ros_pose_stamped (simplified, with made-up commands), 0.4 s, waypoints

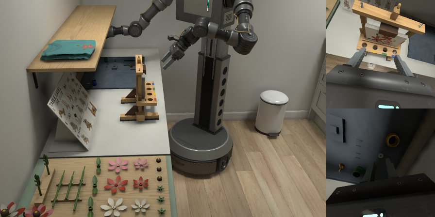R 441 -691 846, 0 0 -100, 96 -27 0, 30. L 594 128 1079, 46 -48 -74, -68 -73 4, 82. Base. Camera 1799 1170 1734, -65 -57 -51, -66 75 1
right_pose: {position: {x: 0.4414, y: -0.6914, z: 0.8460}, orientation: {x: 0.797, y: 0.603, z: -0.001, w: 0.000}}
right_gripper: {position: 0.0296}
left_pose: {position: {x: 0.5944, y: 0.1275, z: 1.0793}, orientation: {x: 0.870, y: -0.337, z: 0.326, w: 0.152}}
left_gripper: {position: 0.0820}
base: {forward: 0.0000, left: 0.0000, turn_left: 0.000}

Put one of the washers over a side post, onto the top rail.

right_pose: {position: {x: 0.4422, y: -0.6917, z: 0.7918}, orientation: {x: 0.797, y: 0.604, z: -0.002, w: 0.001}}
left_pose: {position: {x: 0.5944, y: 0.1277, z: 1.0793}, orientation: {x: 0.870, y: -0.337, z: 0.326, w: 0.152}}
